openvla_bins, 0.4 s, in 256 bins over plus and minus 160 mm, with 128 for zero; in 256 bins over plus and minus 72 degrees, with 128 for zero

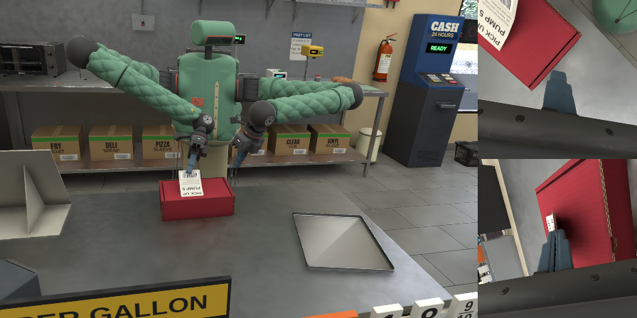R -178 43 1237, -20 86 -47, -22 43 87, 0. L -5 16 1224, -39 78 49, 69 -10 71, 0. Base. Camera 1445, 6 -92 -38

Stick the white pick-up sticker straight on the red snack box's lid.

125 143 140 128 128 128 0 59 157 93 128 128 128 0 128 128 128
